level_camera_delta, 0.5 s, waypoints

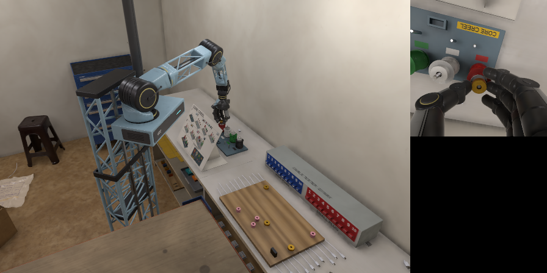R 101 1046 1893, -1 100 0, -59 -1 81, 24, tips 0 -24 175, 30 16 177, 0 24 179, -30 18 177. Base. Camera 1156, -1 53 85, 100 2 0

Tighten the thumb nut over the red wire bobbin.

R499500499498612499485t500507498i500500500m500491498r500500500 B500500500
